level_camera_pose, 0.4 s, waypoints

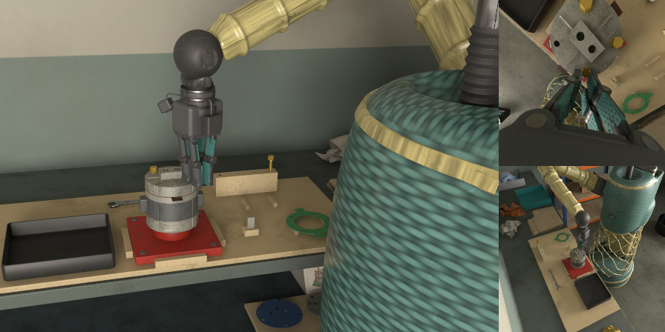R -84 463 1061, -1 100 0, 72 1 70, 12. Base. Camera 642, 1 38 92, 100 -3 0
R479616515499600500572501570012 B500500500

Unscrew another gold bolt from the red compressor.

R480616520500600500496500600007
